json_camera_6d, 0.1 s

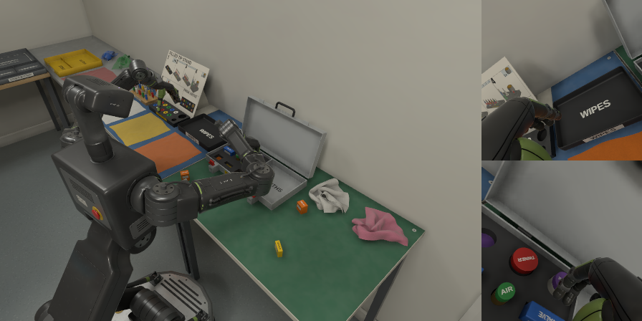R 33 -15 1415, 3 79 61, 78 -40 48, 35, tips 15 22 124, 23 71 125, 7 72 125, -10 40 66, -21 40 59. L -327 -254 1452, 2 79 62, -61 50 -61, 96, tips 15 12 123, 21 -106 124, 4 -106 125, -13 -107 122, -28 -104 102. Base. Camera 937, -2 -79 -62
{"right": {"position": [0.033, -0.015, 1.415], "rotation": [-0.625, -0.461, 0.630, 0.780, -0.402, 0.480], "gripper": 0.035, "thumb": [0.015, 0.022, 0.124], "index": [0.023, 0.071, 0.125], "middle": [0.007, 0.072, 0.125], "ring": [-0.010, 0.040, 0.066], "little": [-0.021, 0.040, 0.059]}, "left": {"position": [-0.327, -0.254, 1.452], "rotation": [0.789, 0.365, -0.495, -0.615, 0.498, -0.612], "gripper": 0.096, "thumb": [0.015, 0.012, 0.123], "index": [0.021, -0.106, 0.124], "middle": [0.004, -0.106, 0.125], "ring": [-0.013, -0.107, 0.122], "little": [-0.028, -0.104, 0.102]}, "base": [0.000, 0.000, 0.000]}

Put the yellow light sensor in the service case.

{"right": {"position": [0.036, -0.026, 1.382], "rotation": [-0.586, -0.479, 0.653, 0.809, -0.379, 0.448], "gripper": 0.035, "thumb": [0.015, 0.022, 0.124], "index": [0.023, 0.071, 0.125], "middle": [0.007, 0.072, 0.125], "ring": [-0.010, 0.041, 0.065], "little": [-0.021, 0.039, 0.060]}, "left": {"position": [-0.327, -0.254, 1.452], "rotation": [0.789, 0.366, -0.494, -0.614, 0.498, -0.612], "gripper": 0.096, "thumb": [0.015, 0.012, 0.123], "index": [0.021, -0.106, 0.124], "middle": [0.004, -0.106, 0.125], "ring": [-0.013, -0.107, 0.122], "little": [-0.028, -0.104, 0.102]}, "base": [0.000, 0.000, 0.000]}
